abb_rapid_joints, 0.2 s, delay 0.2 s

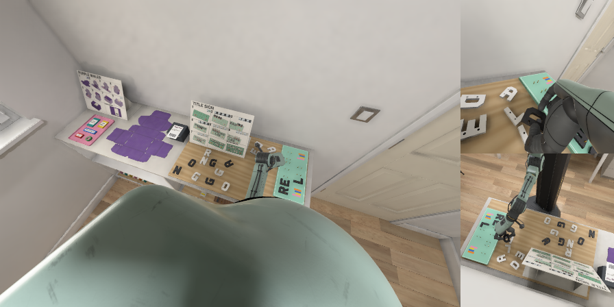R joints -22 5 91 -25 -66 66, 610 155 69, 14 22 -97, 83 -56 -1, 20, tips 23 29 129, 23 83 130, 8 54 76, -13 52 67. Torso joints 792. Base. Head 41 58. Camera 82 44 937, 40 34 -85, 65 -76 0
MoveAbsJ [-22.3,5.3,91.4,-24.9,-66.1,65.5], vmax, fine, tool0;
g_MoveTo 19.7;
Set_thumb [22.7,29.5,128.8];
Set_index [22.7,82.7,130.5];
Set_middle [7.8,53.8,75.9];
Set_ring [-13.5,52.1,67.1];
Set_torso [791.7];
Set_base [0.0,0.0,0.0];
Set_head [40.6,58.4];

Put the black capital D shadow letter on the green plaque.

MoveAbsJ [-11.8,4.9,91.7,-7.5,-58.1,36.3], vmax, fine, tool0;
g_MoveTo 4.4;
Set_thumb [22.5,38.2,125.6];
Set_index [24.0,73.8,127.3];
Set_middle [7.9,53.0,76.5];
Set_ring [-13.5,52.2,67.2];
Set_base [0.2,0.0,0.0];
